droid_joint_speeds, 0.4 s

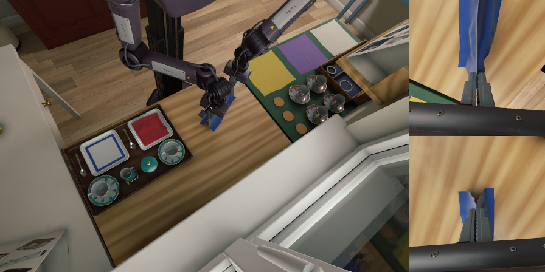R joints -2 8 -31 105 32 -100 69, 398 -105 106, 1 0 -100, -94 -35 -1, 2. L joints 81 26 -120 111 -61 -19 103, 327 86 106, 0 0 -100, -94 -34 0, 2. Torso joints 855. Base. Camera 630 -444 886, -21 30 -93, 62 78 12

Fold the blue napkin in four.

[-0.10, 0.17, -0.06, 0.30, 0.03, -0.15, 0.08, 1.00, 0.04, -0.03, 0.08, 0.24, -0.16, -0.03, 0.27, 1.00, 0.000, 0.000, 0.000, 0.000]
